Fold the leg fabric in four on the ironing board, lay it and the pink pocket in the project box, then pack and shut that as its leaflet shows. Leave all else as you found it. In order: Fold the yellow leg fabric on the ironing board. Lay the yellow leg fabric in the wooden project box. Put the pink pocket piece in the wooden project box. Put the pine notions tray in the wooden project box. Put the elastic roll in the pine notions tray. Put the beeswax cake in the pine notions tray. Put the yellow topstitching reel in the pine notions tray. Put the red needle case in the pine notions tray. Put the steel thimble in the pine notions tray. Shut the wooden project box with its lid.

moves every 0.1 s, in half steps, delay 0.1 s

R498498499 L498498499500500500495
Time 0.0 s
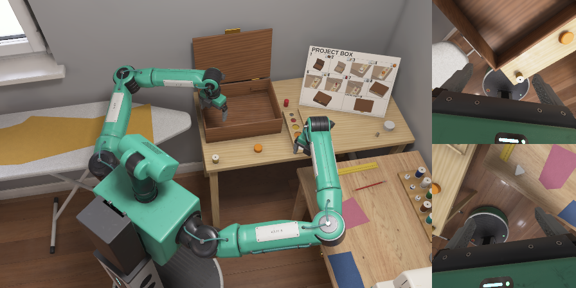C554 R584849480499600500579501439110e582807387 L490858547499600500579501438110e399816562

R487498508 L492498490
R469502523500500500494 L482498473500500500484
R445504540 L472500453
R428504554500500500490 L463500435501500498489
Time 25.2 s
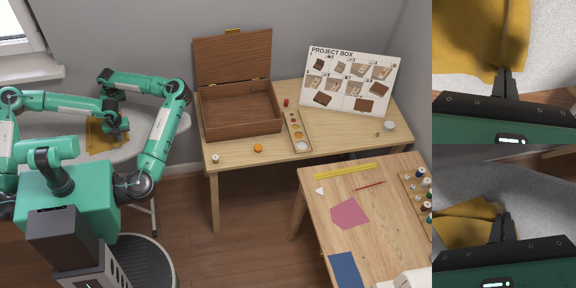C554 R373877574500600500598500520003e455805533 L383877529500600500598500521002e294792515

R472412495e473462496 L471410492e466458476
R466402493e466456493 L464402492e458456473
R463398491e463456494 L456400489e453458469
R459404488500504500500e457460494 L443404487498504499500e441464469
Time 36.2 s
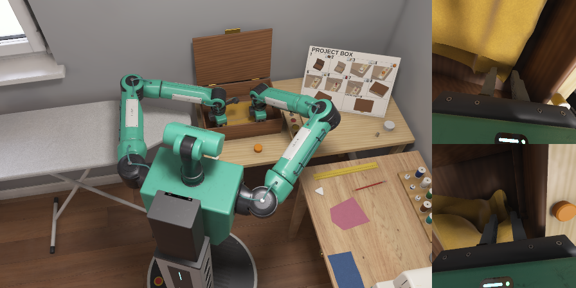C554 R541896563500600500515500401027e594801497 L495896556500600500529500404028e403824558

hold
R501484496 L501484496
R499462494 L501462496
R500440493 L500440493
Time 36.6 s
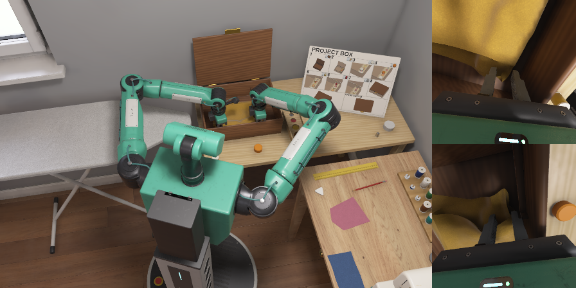C554 R541894563500600500515500401028e595799496 L495894556500600500529500404028e403823558

R501428491 L500428490e496462495
R505420489 L494422488500498500500e493458493
R512414484500498500500 L482418487500494500500e482458490
R529426466500496500500 L459424481500484500500e460462487
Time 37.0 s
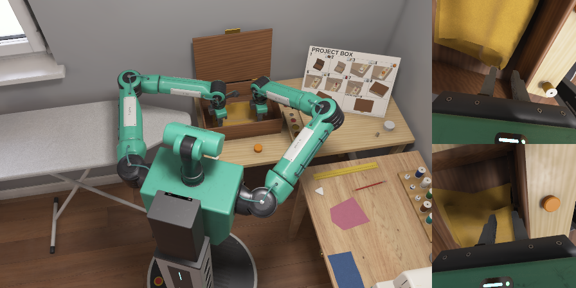C554 R542879561500600500515500401028e597792490 L495879554500600500530500405028e401814556

R550446442500494500500 L432436474500472500500e435468481
R567472425500494500500 L415448467500464500500e420476475
R572494419500494500500 L409458466500462500508e411480469
R573512417498494499500 L408464464500462500500
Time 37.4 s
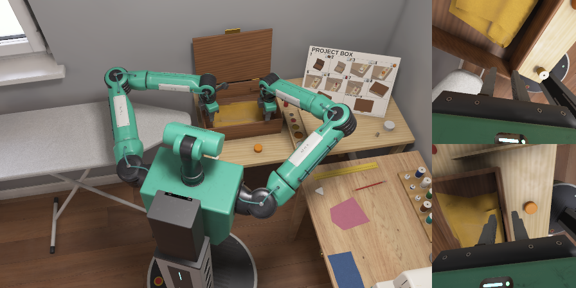C554 R553870549500600501519501402028e609790474 L480867549500600501549500413030e385808551

R570518417498492499505e568540421 L407468466497462500506
R570522417498492499500e569552416 L407470466497462500500
R572524419500492500506e561550411 L407470466499462502506
R570526417499494502500e556560407 L408470464499462502500
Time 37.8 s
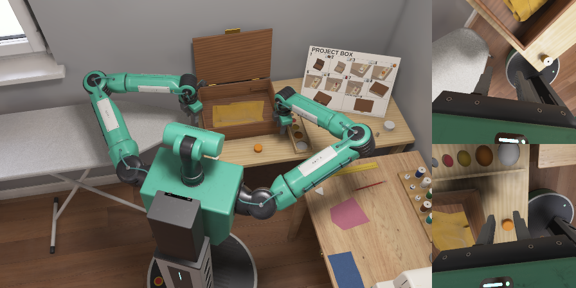C554 R568874532500600500525500403037e623799455 L461860542501600500571500429048e366806542

R570526417497494500505e551568404 L406470463499464502507
R572528419498494499500 L407470466500464500500
R571526420498492499504e533568398 L407470466500462500505
R569526419498494499500e525572395 L405470465499462502500
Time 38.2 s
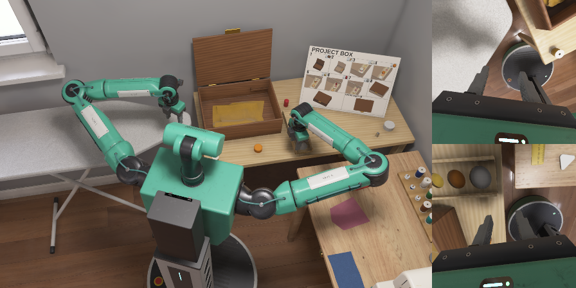C554 R583880515499600500529500404046e632813433 L442854536500600501587500450060e347808529

R570526417500494500504 L407472466499462502500
R569528419500494500500 L411472467499462502500
R569528419498492499505 L413472468498464499500
R569528419498492499500 L426476473498472499500
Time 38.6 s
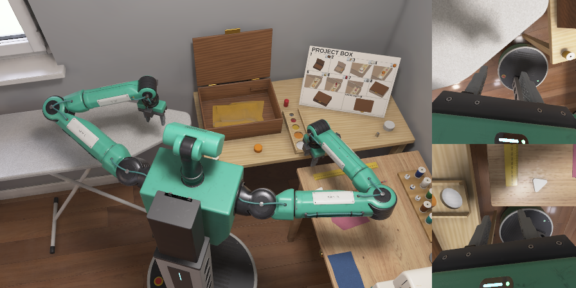C554 R598886498499600500534501406055e633828409 L424848529500600501597500475060e332815513

R571526420500494500504 L445484481499480502500
R571528420500494500500 L469490488500488503500
R572528419498494499500e465568404 L488496496499494502500
R569528419500494497500 L497498498
